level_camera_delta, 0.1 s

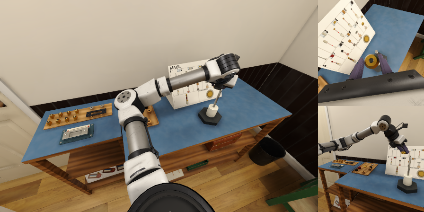R 305 356 522, 34 74 58, 87 0 -50, 41. Base. Head 13 44. Camera 631, 0 69 72, 100 0 0

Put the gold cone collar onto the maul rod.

R504500502500500500492 B500500500 E500500
